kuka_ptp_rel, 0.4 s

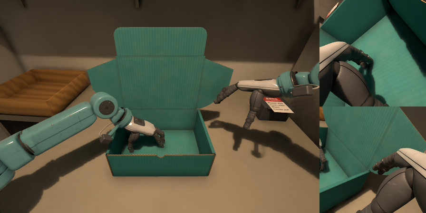R joints 77 60 -49 104 92 -64 16, 544 -220 172, -3 37 -93, 87 46 16, 96, tips 15 -12 123, 21 104 125, 4 106 125. L joints 76 28 -66 87 84 -65 -27, 540 49 16, 1 -2 -100, -22 98 -2, 96, tips 16 5 123, 22 -106 124, 4 -106 125. Torso joints 243. Base. Head 0 36. Camera 180 -1 452, 81 0 -58, 0 -100 0

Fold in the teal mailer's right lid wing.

R: PTP_REL {A1 1.06, A2 6.03, A3 -1.33, A4 6.03, A5 -9.09, A6 2.66, A7 26.88}
L: PTP_REL {A1 0.07, A2 0.04, A3 0.03, A4 0.08, A5 0.03, A6 -0.06, A7 0.06}
L: GRIP(96.0)
